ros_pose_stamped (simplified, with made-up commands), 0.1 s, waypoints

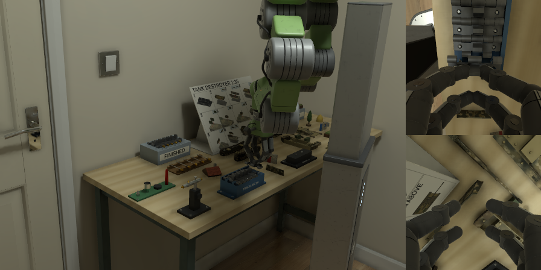R 282 -541 136, 0 0 -100, -89 -46 0, 29, tips 18 -22 146, 18 23 147, -18 22 147, -18 -22 147. L 184 1 92, 0 0 -100, 96 -27 0, 6, tips 18 12 146, 18 -10 146, -18 -5 146, -18 5 146. Base. Camera -281 1338 658, 43 -84 -33, -88 -47 3
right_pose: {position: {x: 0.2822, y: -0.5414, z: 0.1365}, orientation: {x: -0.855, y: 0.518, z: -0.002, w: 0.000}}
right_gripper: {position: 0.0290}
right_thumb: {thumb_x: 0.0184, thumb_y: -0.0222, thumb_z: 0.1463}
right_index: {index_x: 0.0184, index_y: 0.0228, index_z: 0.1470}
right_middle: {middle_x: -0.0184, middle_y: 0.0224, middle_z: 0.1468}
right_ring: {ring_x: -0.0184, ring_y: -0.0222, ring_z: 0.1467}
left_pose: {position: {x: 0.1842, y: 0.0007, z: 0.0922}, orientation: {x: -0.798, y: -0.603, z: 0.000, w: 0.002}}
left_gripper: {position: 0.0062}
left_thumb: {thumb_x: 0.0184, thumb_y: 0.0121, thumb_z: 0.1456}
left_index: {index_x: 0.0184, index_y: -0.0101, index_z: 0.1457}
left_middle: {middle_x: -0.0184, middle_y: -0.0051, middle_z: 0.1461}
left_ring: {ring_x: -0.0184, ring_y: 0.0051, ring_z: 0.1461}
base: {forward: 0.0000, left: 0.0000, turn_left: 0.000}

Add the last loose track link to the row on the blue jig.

right_pose: {position: {x: 0.2825, y: -0.5414, z: 0.1364}, orientation: {x: -0.856, y: 0.517, z: -0.002, w: 0.001}}
right_thumb: {thumb_x: 0.0184, thumb_y: -0.0225, thumb_z: 0.1463}
right_index: {index_x: 0.0184, index_y: 0.0227, index_z: 0.1470}
right_middle: {middle_x: -0.0184, middle_y: 0.0225, middle_z: 0.1468}
right_ring: {ring_x: -0.0184, ring_y: -0.0223, ring_z: 0.1466}
left_pose: {position: {x: 0.1869, y: -0.0001, z: 0.0762}, orientation: {x: -0.795, y: -0.607, z: 0.003, w: 0.002}}
left_gripper: {position: 0.0000}
left_thumb: {thumb_x: 0.0184, thumb_y: -0.0027, thumb_z: 0.1384}
left_index: {index_x: 0.0184, index_y: 0.0122, index_z: 0.1343}
left_middle: {middle_x: -0.0184, middle_y: 0.0180, middle_z: 0.1327}
left_ring: {ring_x: -0.0184, ring_y: -0.0181, ring_z: 0.1327}
base: {forward: -0.0005, left: 0.0001, turn_left: 0.000}
